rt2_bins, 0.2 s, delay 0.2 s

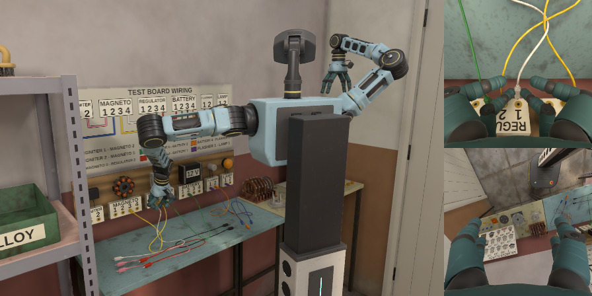R 266 -392 625, 0 0 -100, 0 100 0, 112, tips 19 -66 131, 19 66 131, -19 66 131, -19 -66 131. L 393 446 123, 26 8 -96, -28 96 0, 29, tips 19 23 109, 19 -23 109, -19 -12 132, -19 11 132. Base. Camera -946 686 692, 90 -37 -22, -38 -93 -1

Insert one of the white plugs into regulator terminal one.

0 128 128 128 128 128 128 0 128 128 128 128 128 128 128 128 128 128 128 128 133 130 129 128 128 130 187 128 128 128 128 128 128 128 128 128 128 128 128 128 128 128
